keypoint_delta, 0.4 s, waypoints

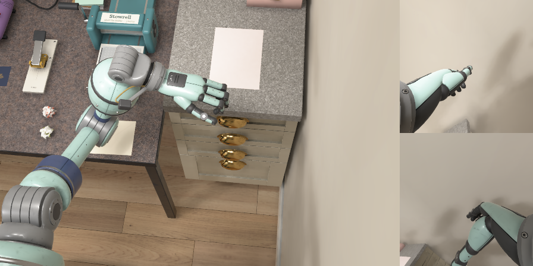R -60 980 -46, 16 51 85, 98 1 -19, 96, tips 15 -12 123, 21 106 124, 4 106 125, -13 107 122. L -48 1052 529, 42 90 -14, -89 43 14, 0, tips 65 -95 80, 23 -80 105, 5 -84 111, -13 -78 106. Camera 1455, -6 91 41, 100 6 0

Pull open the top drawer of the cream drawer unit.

R500500500500500500500500500 L491594495522487579518490565t500499499i500500500m500500500r500499500
